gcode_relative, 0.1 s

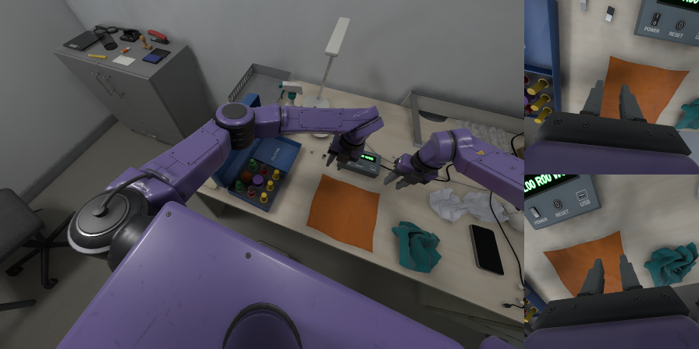R 543 -281 139, -1 0 -100, -5 -100 0, 30. L 530 -74 142, 0 0 -100, 2 -100 0, 31. Base. Head 25 62. Camera 109 27 697, 43 20 -88, 42 -91 0

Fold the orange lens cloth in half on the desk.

T1 G91 G1 X0.3 Y0.1 Z-0.6 A-0.2 B-0.1 C0.5 S29.9
